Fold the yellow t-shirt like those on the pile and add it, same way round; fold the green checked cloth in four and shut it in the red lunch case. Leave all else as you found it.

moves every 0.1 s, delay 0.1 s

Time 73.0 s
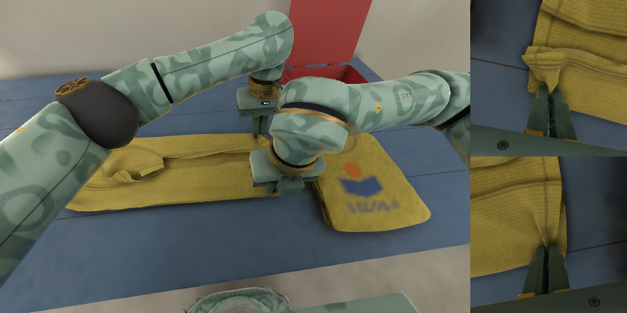C554 R522587291499600509599500511003e592541305 L517588330501600492401500488005e456539295 E493554

hold
L500503500
hold
L500502500
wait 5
L500503500
hold
L500502500
hold
hold
hold
L500503500
hold
hold
L500502500
R500503500
R500502500
hold
L500503500
hold
hold
L500502500
hold
hold
hold
L500503500
hold
hold
L500502500
hold
hold
L500503500
hold
hold
R500503500 L500502500
hold
R500502500
L500503500
hold
hold
hold
L500502500
hold
hold
hold
L500503500
hold
R500502500
hold
hold
R498497500 L499498500
R496492499 L497492500
R494485498 L493486500500501499500
R491480498499499499500 L490480499
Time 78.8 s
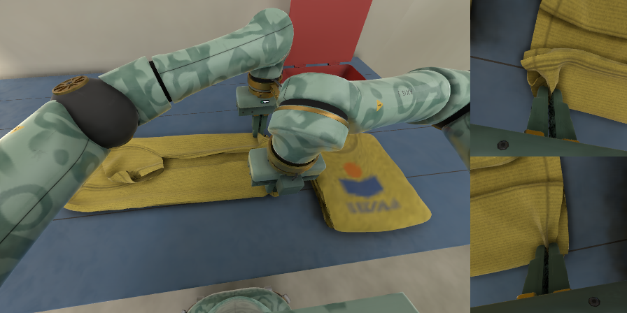C554 R521585291499600508599500512003e590539305 L516586330501600492401500488004e454537295 E493554

R487478498 L487477498
R484478498 L484477498
R482479498 L483479498
R483482497 L483482498
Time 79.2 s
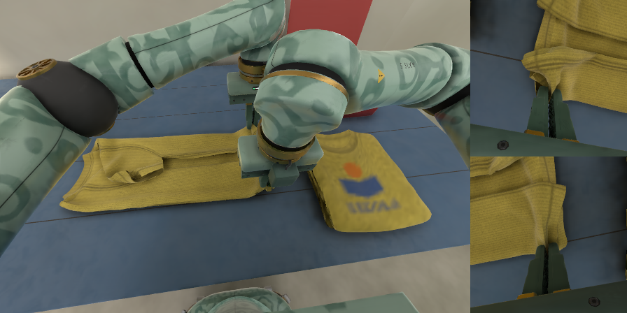C554 R516577290499600508599500512003e584535307 L511578330502600492401501489004e450533296 E493554

R486487498 L485486498
R489491498 L489491498
R494495499 L494495498
L498498499
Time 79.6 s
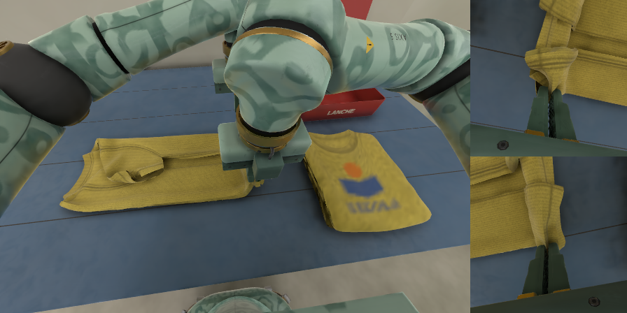C554 R510571290499600507599500512003e577530309 L505572329502600492401501489004e444529296 E493554

hold
hold
hold
hold
R497496499 L497496499
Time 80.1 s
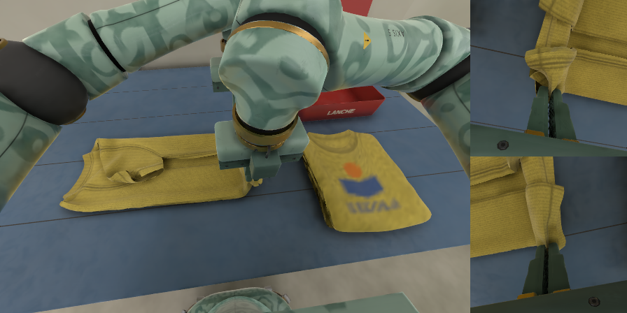C554 R509570290499600507599500512003e576530309 L505571329501600492401501489004e443529296 E493554

R494492499 L494492498
R490488498 L490487498
R487485497 L487484498
R484483497500501500500 L484482498
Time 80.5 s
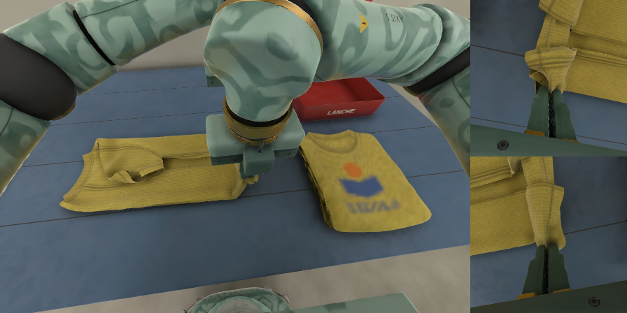C554 R505566289499600507599500512003e572527309 L501567328502600492401501489004e439526296 E493554

R482482497 L482481497499499501500
R481481497 L481481497
R481481497501500501500 L481482497
R480483498 L480482497
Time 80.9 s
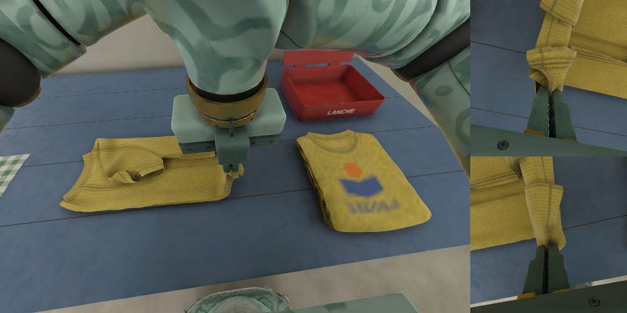C554 R497558288499600508599500511003e564521309 L493559328501600492401500488004e433520294 E493554

R479484498 L479483497
R480485497 L480485498
R482487497 L482487498
R486490498 L486490498
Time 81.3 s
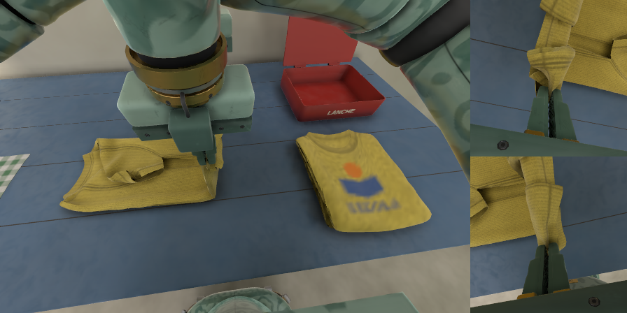C554 R489552288499600508599500511003e555515307 L485553327501600491401500488004e426516292 E493554

R490493499 L490493498
R495496499 L495496499
hold
hold
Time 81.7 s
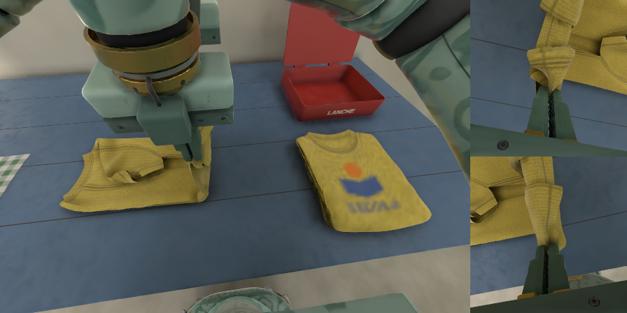C554 R486550287499600508599500511003e553514307 L482551327501600491401500488004e424514291 E493554

hold
hold
B500504500
B500516500
B500531500
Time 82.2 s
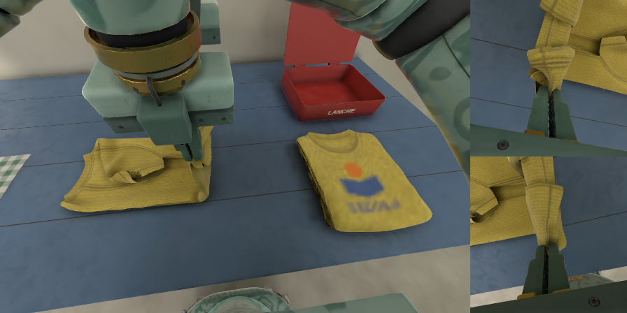C554 R486550287498600508599501511003e552514307 L482551327500600491401499488004e423514291 E493554

B500542500
B500546500
B500543500
B500533500
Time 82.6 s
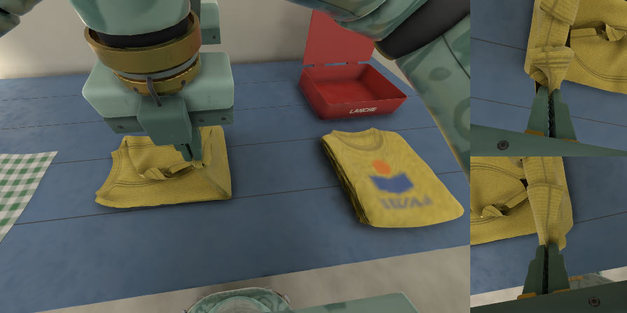C554 R486550287499600508599500511003e553514307 L482551327501600491401500488004e425514291 E493554

B500517500
hold
hold
hold
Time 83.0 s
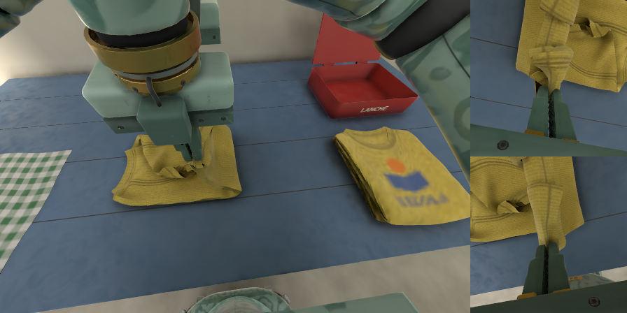C554 R486550287499600508599500511003e552514307 L482551327501600491401500488004e424514291 E493554

hold
hold
hold
hold
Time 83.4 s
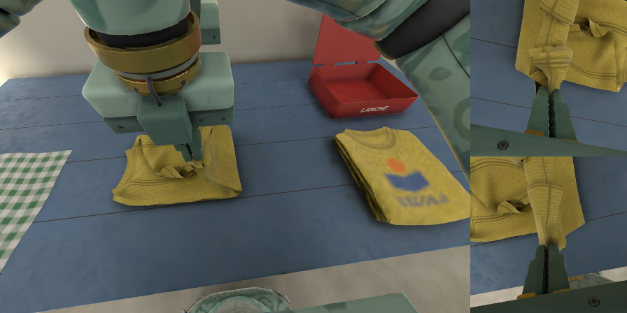C554 R486550287499600508599500511003e553514307 L482551327501600491401500488004e424514291 E493554

hold
hold
hold
hold
R497502499 L497502499
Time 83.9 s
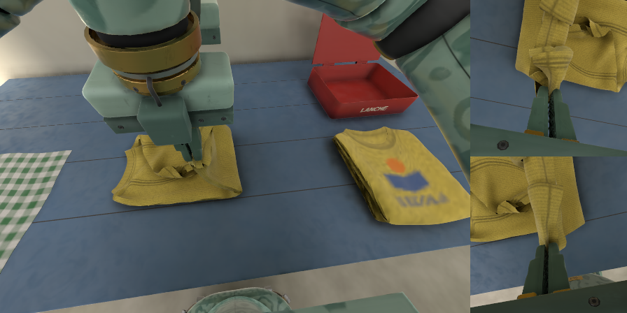C554 R486550287499600508599500511003e553514307 L482551327501600491401500488004e424514291 E493554

R493505499 L494505499
R489509498 L489508499
R486511498 L486511499
R484513498 L483513499
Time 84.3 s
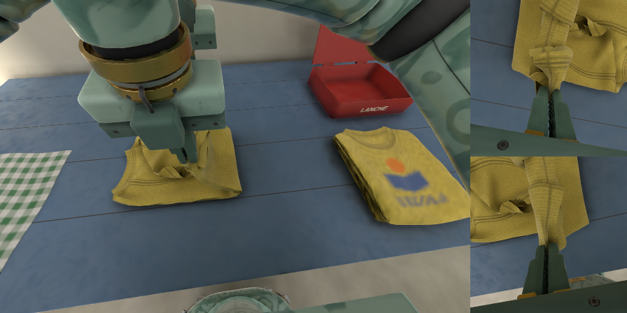C554 R484552287499600508599500511003e550515307 L479553326501600491401500488004e422516291 E493554

R482515497 L482515498
R482516497 L481515498501500500500
R481516498 L481516498
R482515498500499500500 L481515499
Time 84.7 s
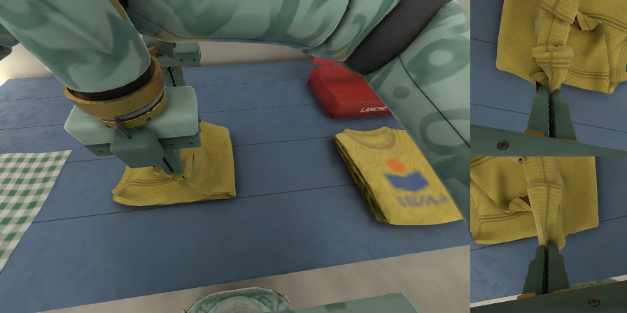C554 R476560286499600508599500511003e542520306 L471560326501600492401500488004e412523289 E493554

R482516498 L482516499
R482516497 L482516499
R482516497 L482516499
R482516498 L482516498
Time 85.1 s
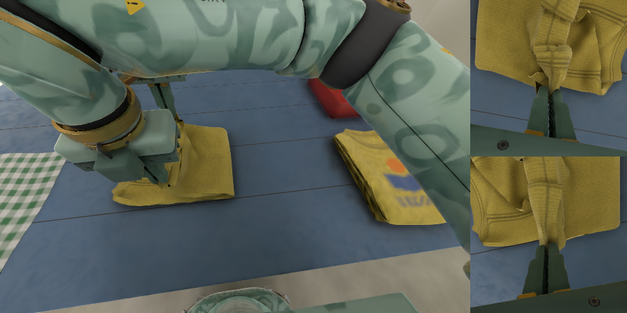C554 R468567286499600508599500512003e535524304 L463567326501600492401500488004e406529287 E493554

R483517498 L483517498
R483517498 L483517499
R483516498 L483516499
R484515498 L484515499
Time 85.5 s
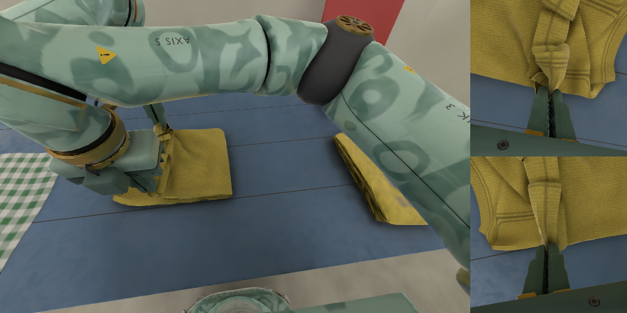C554 R460574286499600508599500512003e528528302 L455575325501600492401500488004e400535284 E493554

R486514498 L487514499
R489511499 L490511499
R493508499 L492508499
R497504499
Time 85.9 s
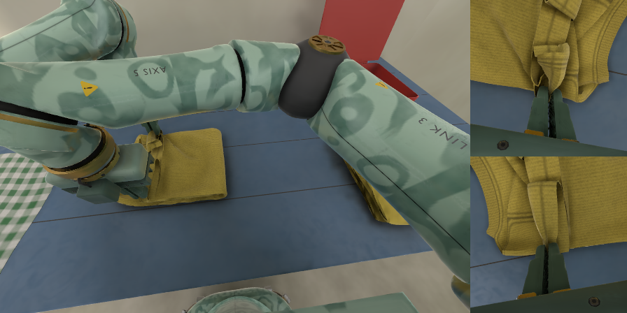C554 R455579285499600508599500512003e525530301 L451580325501600492401500488004e397538282 E493554

R499501499499500500500
hold
hold
hold
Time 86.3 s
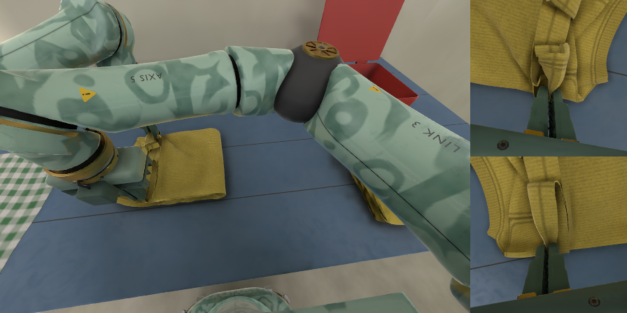C554 R454581285499600507599500512003e524531300 L450581325501600492401500488004e397539281 E493554

R500499499500500500517 L500499499500500500516
hold
hold
hold
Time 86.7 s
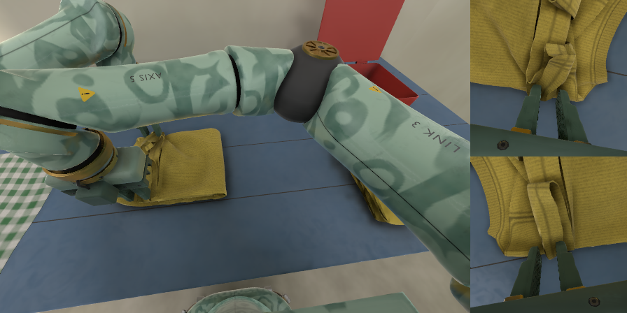C554 R454580285500600507599500512020e524531300 L449581325501600492401500488020e397539281 E493554

R500499500501500500524 L500500500501500500524
hold
hold
R501500499
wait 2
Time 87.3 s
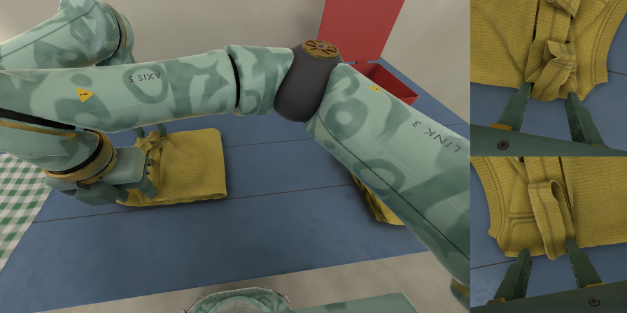C554 R454580285500600508599499512044e524531300 L449581325501600493401500488044e396539281 E493554

R499491500 L500491499
R498483499499501501500 L499483499499501500500
R498477498e499490498 L499476499
R501477499e501490499 L501476499
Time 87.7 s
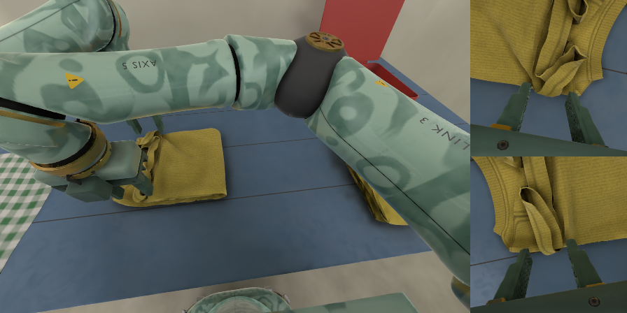C554 R454576285499600507599500511044e524529300 L449577325501600492401500489044e396537281 E493554

R510482500500500502500 L510481501500500502500
R521488502499500503500 L521488502501500504500
R534492504498500504500 L534492503501500505500
R543494504498500504500 L542494504501500504500
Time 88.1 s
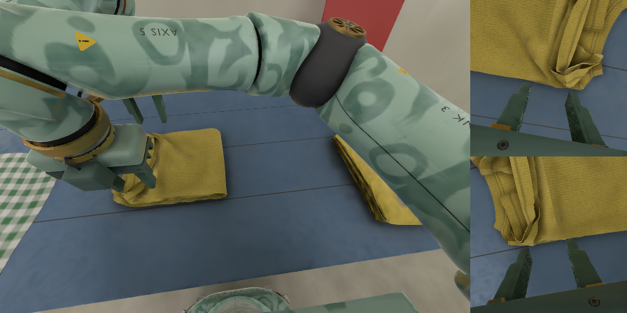C554 R462569286495600506599505511044e533527304 L457570326497600493401496489044e404529286 E493554

R545497504498500503500 L545497504501500503500
R542500504498500502500 L542500503501500503500
R539505503 L538504503e534503513
R537510503 L536508503
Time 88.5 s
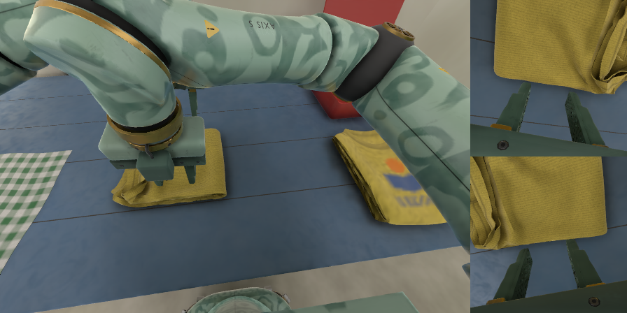C554 R479569287490599504599509511044e551530309 L475570328492599493401491489044e419526292 E493554

R533513503 L533513503
R529514502 L529514503
R523512501 L522512502
R516510500 L516509501
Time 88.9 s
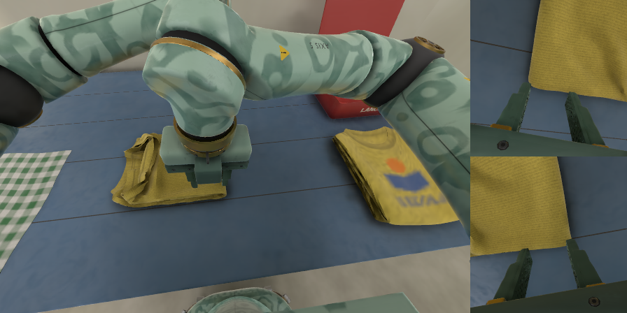C554 R492574288490599504599509511044e563535310 L487575329492599493401491489044e430530295 E493554

R508505500 L508505500
hold
hold
hold
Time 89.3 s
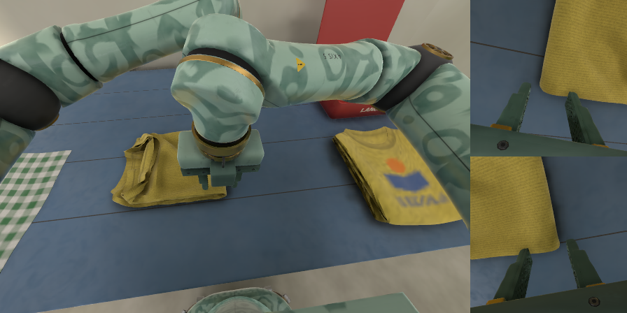C554 R494576289491600504599509511044e566536310 L489577329492599494401492489044e432531295 E493554

R500508499501500499500 L500508498500500499500
R500517499 L499517497500500498500
R499521499501500498500 L498521497500499498500
R499518500 L498519497
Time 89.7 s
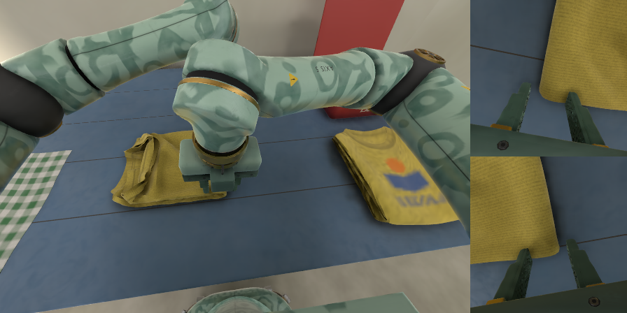C554 R494582288493600505599507511044e565538310 L489582328494600493401494488044e430536295 E493554

R500511499501500499500 L499511497500500499500
L500504499
R500500499
hold
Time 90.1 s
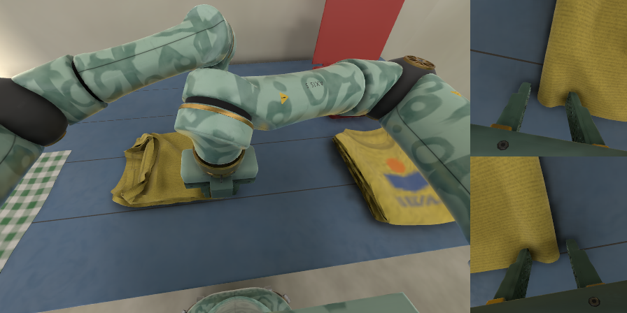C554 R494585288494600505599506511044e564540310 L489586328495600493401494488044e429539295 E493554

hold
R500501500 L500500499
L500501499
R500502499 L500503499
R500502499 L500503499
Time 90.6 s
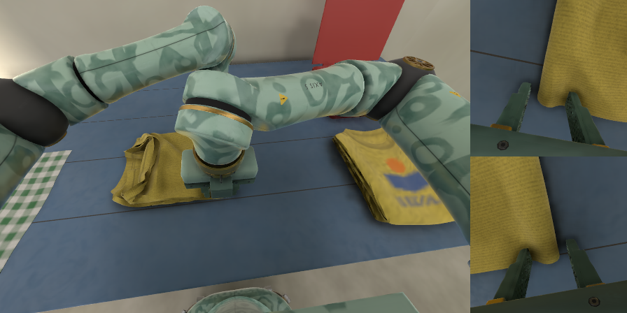C554 R494585289494600505599506511044e564540310 L489586328495600493401494488044e429539295 E493554

R500502499 L500502499
R500502500500500500489 L500501499500500500489
hold
L500501500
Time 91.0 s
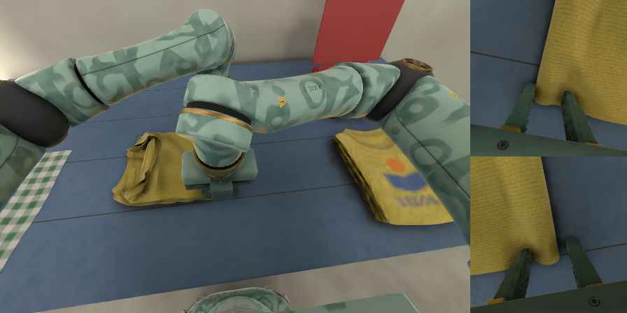C554 R494586289493600505599506511034e564541310 L488587328495600493401494488033e429540295 E493554

hold
R500501500
R500502500 L500502499
hold
hold
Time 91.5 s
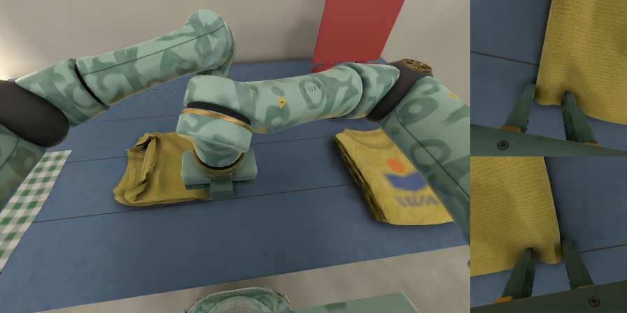C554 R493586289493600505599506511033e564541310 L488587328495600493401494488033e429540295 E493554

hold
R500502500
R500502500500500499490 L501502500500500499490
hold
hold
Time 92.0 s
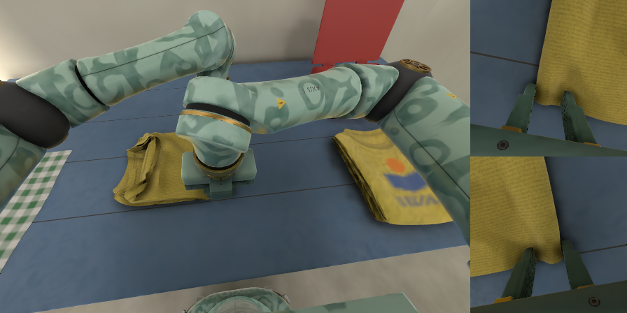C554 R493587289494600506599506512024e564541310 L488587328495600494401494488025e429540295 E493554

R501502500500500500497 L500502499500500500496
hold
hold
R501503500500500499490 L500502500500500500490
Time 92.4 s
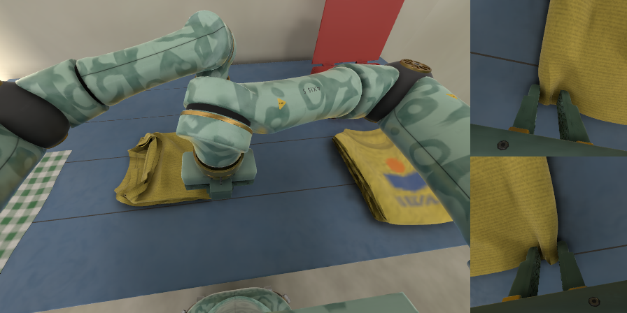C554 R493587289493600506599506512022e564541310 L488587328495600494401494488023e429540295 E493554

L500502500500500500490
R501502500500500499495 L500502500500500500494
hold
L500502500500500500494
